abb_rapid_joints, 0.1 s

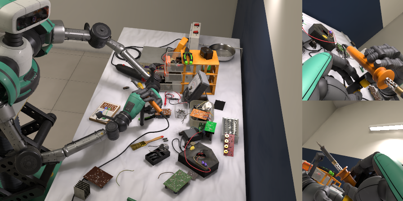R joints 39 18 -34 91 -47 26 82, 592 70 148, 47 81 -34, 17 30 94, 11, tips 22 43 122, 21 72 128, 3 66 127, -13 62 121, -27 58 110. L joints 93 35 -114 58 24 64 143, 588 61 102, -51 -86 -4, -86 51 -2, 18, tips 15 -29 124, 23 -63 125, 6 -62 125, -10 -42 59, -22 -41 54. Torso joints 154. Base. Camera 787 -1329 1181, -10 80 -59, 99 15 4
T_ROB_R: MoveAbsJ [38.7,18.2,-34.4,91.5,-46.7,26.0,81.9], vmax, fine, tool0;
T_ROB_R: g_MoveTo 10.5;
T_ROB_R: Set_thumb [22.0,43.3,121.7];
T_ROB_R: Set_index [20.9,71.7,127.6];
T_ROB_R: Set_middle [3.4,65.9,126.9];
T_ROB_R: Set_ring [-12.7,61.7,121.3];
T_ROB_R: Set_little [-27.2,57.8,109.5];
T_ROB_L: MoveAbsJ [92.6,34.8,-114.4,58.2,24.1,64.4,143.4], vmax, fine, tool0;
T_ROB_L: g_MoveTo 18.4;
T_ROB_L: Set_thumb [14.5,-29.3,124.2];
T_ROB_L: Set_index [23.2,-63.4,125.2];
T_ROB_L: Set_middle [6.1,-61.9,124.7];
T_ROB_L: Set_ring [-10.2,-41.9,59.0];
T_ROB_L: Set_little [-21.5,-40.9,53.6];
Set_torso [153.8];
Set_base [0.0,0.0,0.0];

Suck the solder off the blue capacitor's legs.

T_ROB_R: MoveAbsJ [38.0,16.6,-33.5,89.4,-46.5,27.8,79.7], vmax, fine, tool0;
T_ROB_R: g_MoveTo 0.0;
T_ROB_R: Set_thumb [17.3,54.6,116.1];
T_ROB_R: Set_index [20.2,48.4,121.2];
T_ROB_R: Set_middle [4.2,56.2,123.1];
T_ROB_R: Set_ring [-12.5,59.6,120.5];
T_ROB_R: Set_little [-27.2,57.7,109.5];
T_ROB_L: MoveAbsJ [92.6,34.6,-114.4,57.6,24.1,64.7,143.6], vmax, fine, tool0;
T_ROB_L: g_MoveTo 20.8;
T_ROB_L: Set_thumb [14.4,-27.6,124.4];
T_ROB_L: Set_index [23.2,-65.2,125.3];
T_ROB_L: Set_middle [6.1,-63.6,125.0];
T_ROB_L: Set_ring [-10.6,-41.4,58.7];
T_ROB_L: Set_little [-21.3,-40.9,52.9];
